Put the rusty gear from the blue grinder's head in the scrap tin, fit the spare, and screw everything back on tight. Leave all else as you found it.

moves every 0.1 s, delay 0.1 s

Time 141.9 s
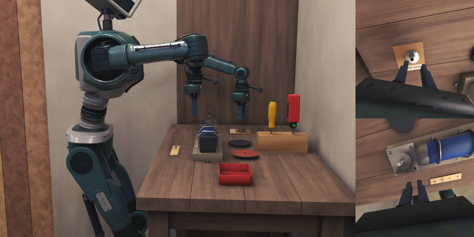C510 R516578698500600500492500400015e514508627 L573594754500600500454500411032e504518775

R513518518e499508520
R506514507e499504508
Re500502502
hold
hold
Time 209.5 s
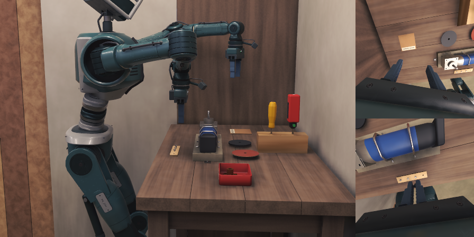C510 R503577662500600500492500400008e503503590 L565544748500600500455500411062e496493781

R533480542
R535486544
R536490544500500499500
R537494544
R537497545
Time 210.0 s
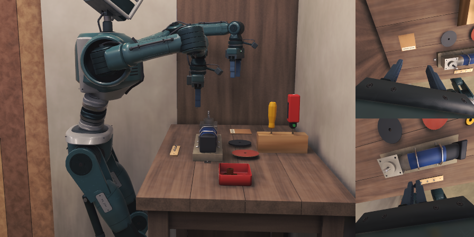C510 R519567682499600500492500400008e510500611 L565544748500600500455500411062e496493781

R536502545
R535509542
R527526531e501517539
R516541517
R507543506
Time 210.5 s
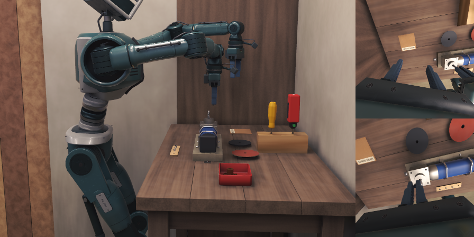C510 R537568705499600500492500400008e513506636 L565544748500600500455500411062e496493781

R503536501
R501520500
R500507500
hold
hold
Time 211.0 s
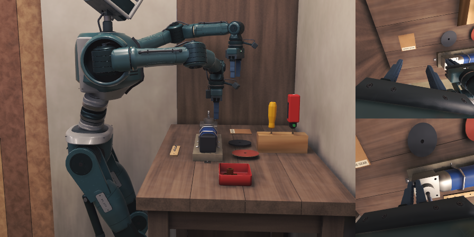C510 R539585708500600500492500400008e513514639 L565544748500600500455500411062e496493781

R501501499
R501503500
R501504500
R500505500
R500505500
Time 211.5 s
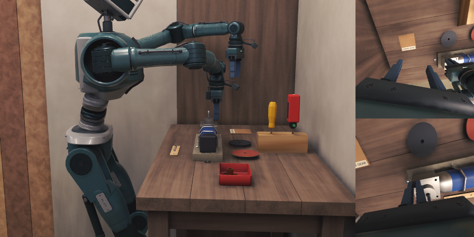C510 R540586707500600500492500400008e513514639 L565544748500600500455500411062e496493781

R500504500
R500502500
hold
hold
R500500500500500500507
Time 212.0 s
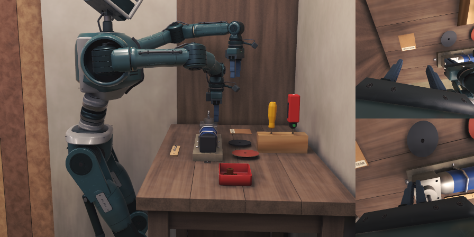C510 R539587708500600500492500400008e513515639 L565544748500600500455500411062e496493781

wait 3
R500500500
hold
hold
R500488500
R500475500
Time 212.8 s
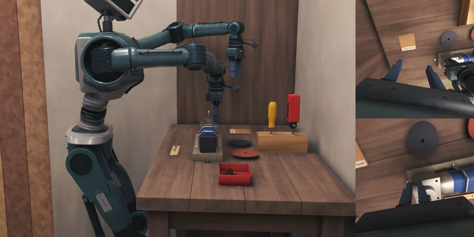C510 R539587707500600500492500400015e513515639 L565544748500600500455500411062e496493781

R499461499
R495456495
R484463483
R471479471
R464492464
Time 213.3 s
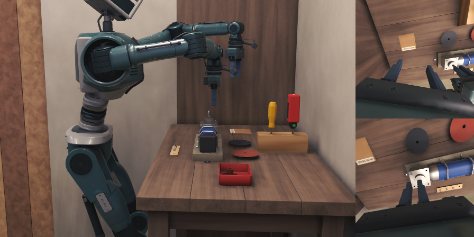C510 R535569703500600500492500400015e513505634 L565544748500600500455500411062e496493781

R461498462e495487456
R461503462
R461507462
R462512462
R462517463
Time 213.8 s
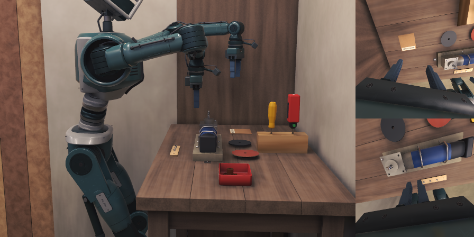C510 R515569683501600500492501400015e510500612 L565544748500600500455500411062e496493781

R464523465
R467528467
R472535471
R477541477e497519486
R482547483
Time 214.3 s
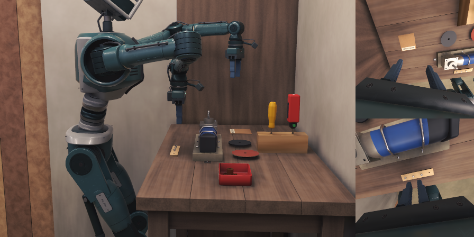C510 R499583666500600501492501400015e506505596 L565544748500600500455500411062e496493781

R488548489
R493542494
R497532497
R500517499500501500500
hold
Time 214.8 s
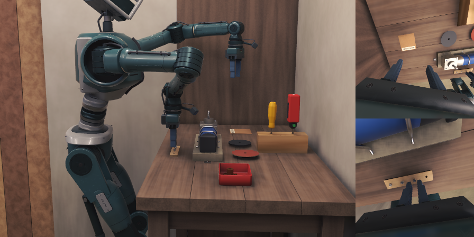C510 R494604662500600500492500400015e507518595 L565544748500600500455500411062e496493781

hold
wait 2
R500503500
R500507500
R500508500
R500507500
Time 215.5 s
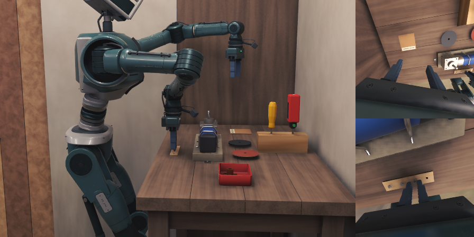C510 R494605662500600500492500400015e507520595 L565544748500600500455500411062e496493781

R500504500
R500502500
hold
R500500500500500500492
hold
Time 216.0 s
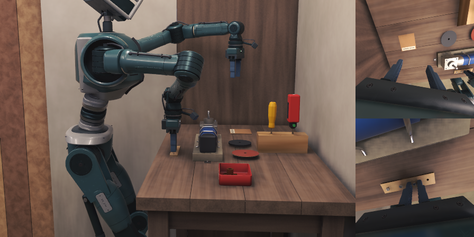C510 R494608662500600500492500400015e507521595 L565544748500600500455500411062e496493781

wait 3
R500500500500500500497
hold
hold
R500489500
R500476501
R503463505e499475500
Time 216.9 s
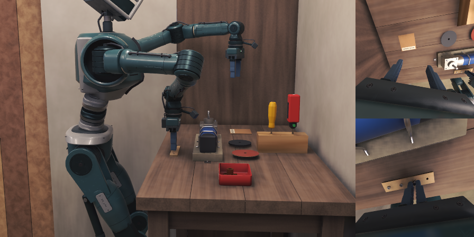C510 R494605662500600500492500400008e507520595 L565544748500600500455500411062e496493781

R507456510e500471504
R512456519e503472512
R517461528
R522470535
R526477540
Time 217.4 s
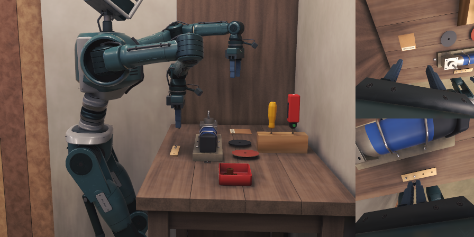C510 R499586670500600500491500400008e508507599 L564544748500600500455500411062e496493781

R527485543
R527490543
R528494544
R529498544
R528504544
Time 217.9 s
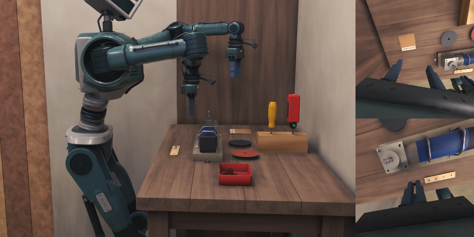C510 R514578694500600500492500400008e513506619 L565544748500600500455500411062e496493781

R526509541
R518516528
R510520514
R504515504
hold
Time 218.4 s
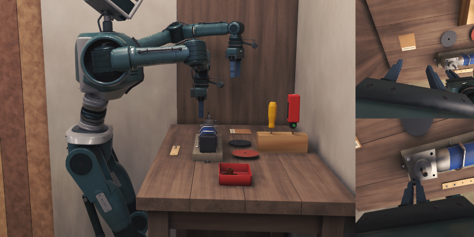C510 R523584709499600500491500400008e513512636 L565544748500600500455500411062e496493781

hold
hold
R500501500
R500503500
R500504500
R500505500
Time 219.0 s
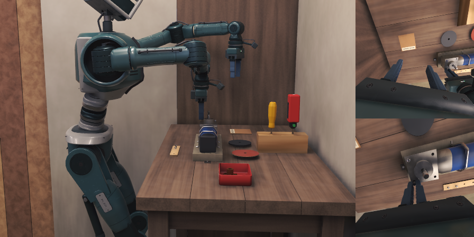C510 R524586709500600500492500400008e513513636 L565544748500600500455500411062e496493781

R500505500
R500505500
hold
hold
R500500500
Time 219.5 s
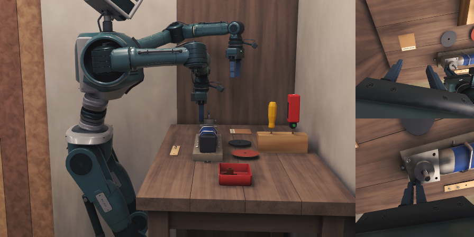C510 R524587709500600500492500400008e513514637 L565544748500600500455500411062e496493781

hold
R500500500500499500507
hold
R500500500500500500500
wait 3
R499489499e499489499
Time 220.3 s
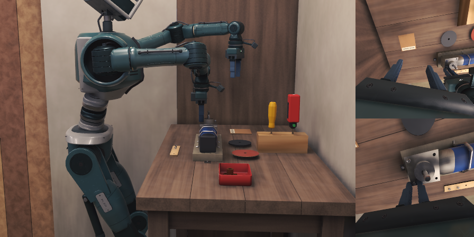C510 R524587709500600500492500400015e513514637 L565544748500600500455500411062e496493781

R496479495e500485494
R487478481e500482478
R478485467
R472494459
R470499457
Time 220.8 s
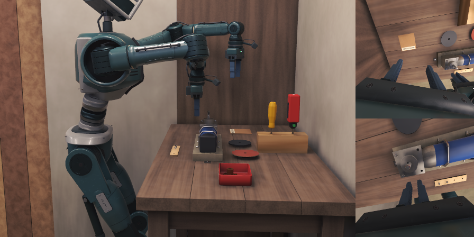C510 R519580702500600500492500400015e513507629 L564544748500600500455500411062e496494781

R469507457
R471512458
R472521460
R475529464
R481537473
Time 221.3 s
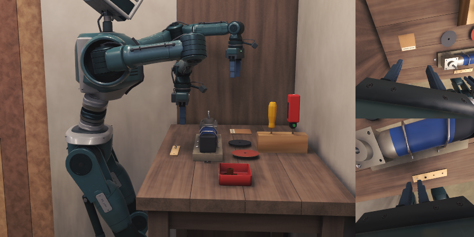C510 R502586678500600501492501400015e511507608 L565544748500600500455500411062e496493781

R486543481
R492539489
R497530495
R500517499e502507504
hold
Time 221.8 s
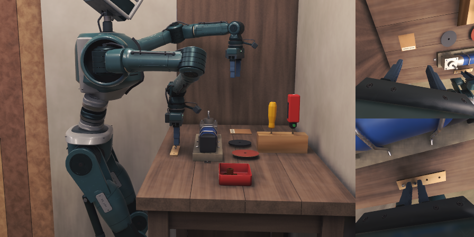C510 R497603671500600500492500400015e510518603 L565544748500600500455500411062e496493781

hold
hold
R500503500
R500506500
R499508500
R500507500
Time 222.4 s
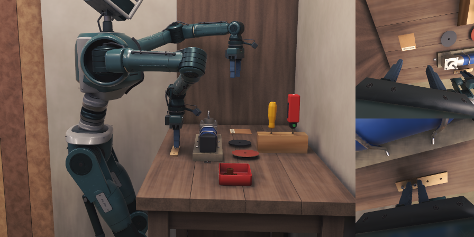C510 R497606671500600500492500400015e511519604 L565544748500600500455500411062e496493781

hold
hold
hold
R499500500500500500492
hold
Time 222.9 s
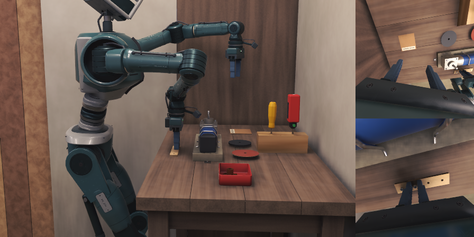C510 R497608671500600500492500400014e511520604 L565544748500600500455500411062e496493781

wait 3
R500500500500500500497
hold
hold
R500490500
R501477501
R504464502
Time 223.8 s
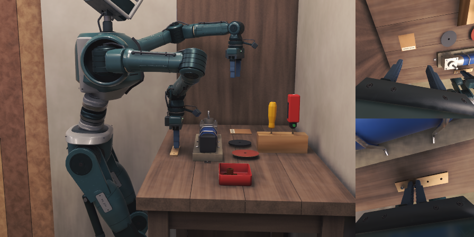C510 R497605671500600500492500400008e511519604 L565544748500600500455500411062e496493781

R508455504
R514453508
R521457512
R530464516
R536471520
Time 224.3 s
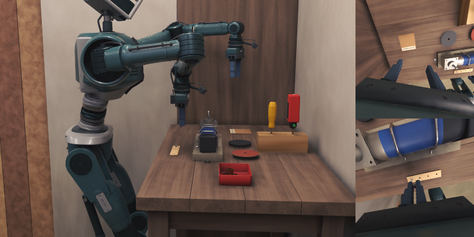C510 R504583675500600500492500400008e509507603 L565544748500600500455500411062e496493781

R540480523
R544486524e506497526
R546493525e506499527
R546498525
R542508523
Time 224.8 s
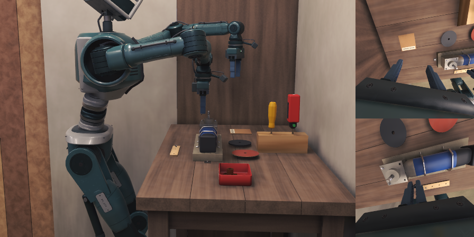C510 R524575686500600500492500400008e511503613 L565544748500600500455500411062e496493781

R536518520
R522524512
R509525504
R501517499
hold
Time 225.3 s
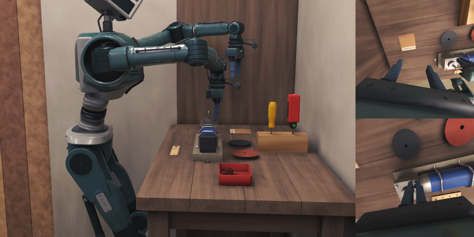C510 R538584694499600500492500400008e514511625 L565544748500600500455500411062e496493781

R500501500
hold
R500501500
R500502500
R500504500
R500505500
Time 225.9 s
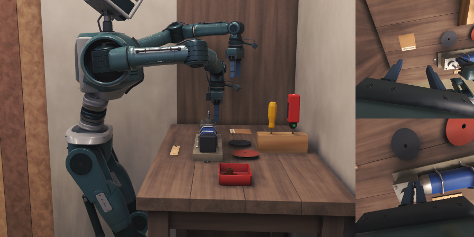C510 R538585694500600500492500400008e514512625 L565544748500600500455500411062e496493781

R500505500
R500504500
R500504500
R500503500
hold
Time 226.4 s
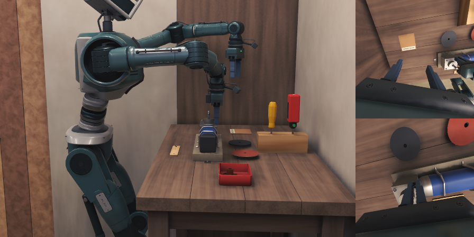C510 R538588694500600500492500400008e514513625 L565544748500600500455500411062e496493781

hold
R499500500500500500507
hold
R500500500
hold
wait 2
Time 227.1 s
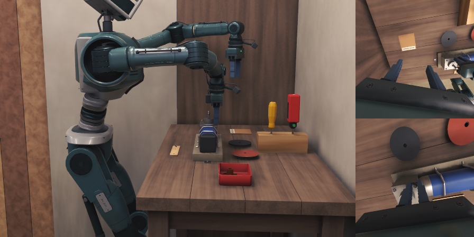C510 R538588694500600500492500400015e514513625 L565544748500600500455500411062e496493781

R500487500
R497475499
R483471494
R466477489
R454487485
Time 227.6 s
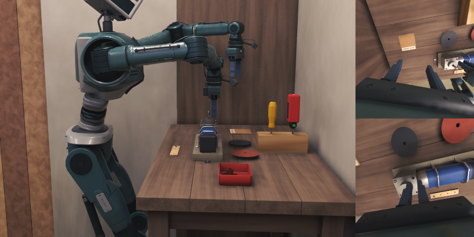C510 R534579692500600500492500400015e513509623 L565544748500600500455500411062e496493781

R447497483e495488478
R445506482e495491481
R446512483
R450522484
R456532486
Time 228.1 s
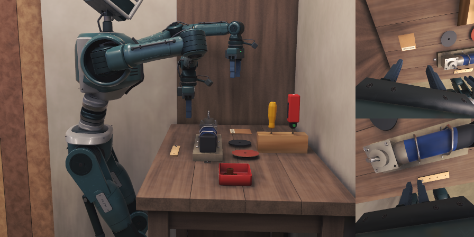C510 R507580683501600501492501400015e511503612 L565544748500600500455500411062e496493781

R470543490
R483550495
R493545498
R498534500
R500519500
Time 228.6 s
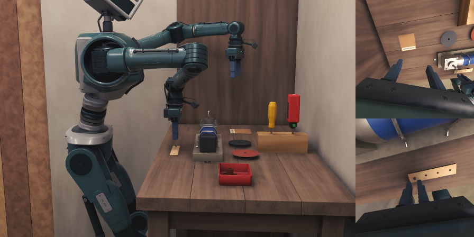C510 R496601680500600500492500400015e513515613 L565544748500600500455500411062e496493781

R500507500
hold
hold
R501503500
R501506500
R500508500
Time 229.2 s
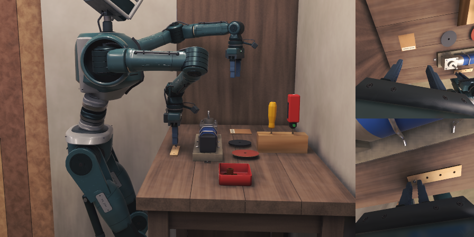C510 R496605680500600500492500400015e513518614 L565544748500600500455500411062e496493781

R500507500
hold
hold
hold
R500500500500501500492
hold
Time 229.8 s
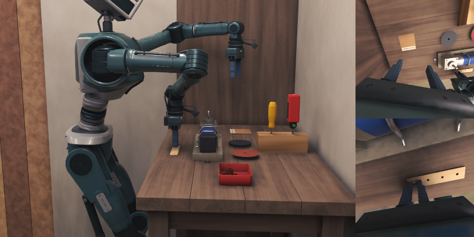C510 R496608680500600500492500400015e513520614 L565544748500600500455500411062e496493781

hold
hold
hold
hold
hold
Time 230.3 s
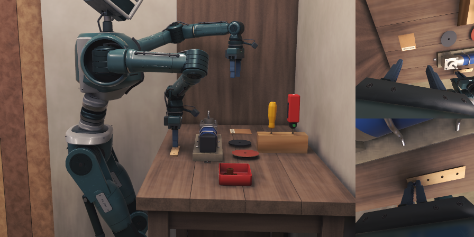C510 R496608680500600500491500400008e513520614 L565544748500600500455500411062e496493781

hold
R500500500500500500497
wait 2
R500489500
R500476500e499481499
R503461502
R507454504
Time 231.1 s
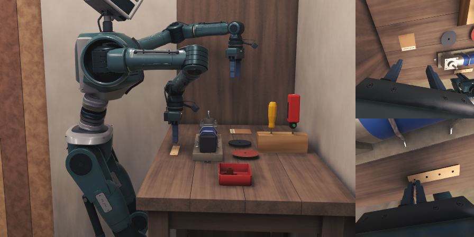C510 R496601680500600500491500400008e513517614 L565544748500600500455500411062e496493781

R515452508
R524457513
R533467519
R540478523
R544491524
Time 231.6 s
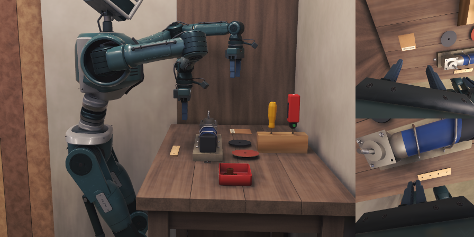C510 R507580686500600500491500400008e512504613 L565544748500600500455500411062e496493781

R543503523
R529515516
R515521508
R504516502
R501506501
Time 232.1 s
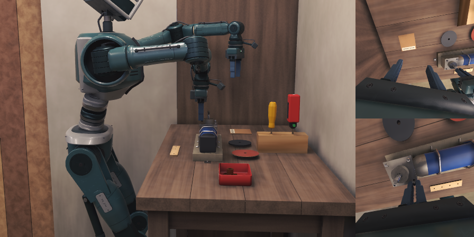C510 R523584695499600500491500400008e513509623 L565544748500600500455500411062e496493781

hold
hold
R500501500
R500503500
R500504500
R500505500
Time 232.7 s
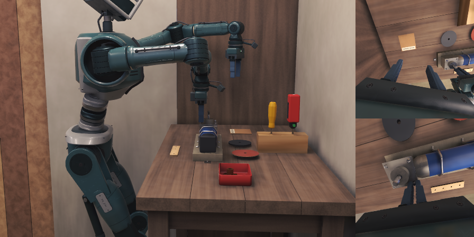C510 R523586695500600500491500400008e514510623 L565544748500600500455500411062e496493781

R500505499
R500504499
R500503500
hold
R500500500
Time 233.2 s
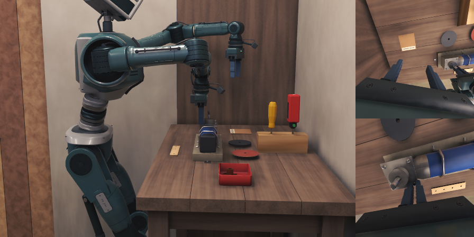C510 R523588695500600500491500400008e514511623 L565544748500600500455500411062e496493781

hold
R500500500500500500507
hold
hold
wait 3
R500489500500502500500
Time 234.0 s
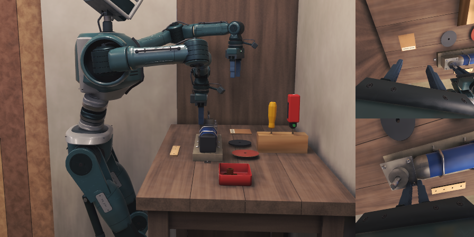C510 R523588695500600500491500400015e514511623 L565544748500600500455500411062e496493781

R500477499500505500540e498483497 L500500498500501500500
R502466495500511500540 L501500487500504500500
R505461490500516500540 L501500473500508500500
R509461483500519500535 L503500457500509500500
R513464477500519500500 L503500446500510500500
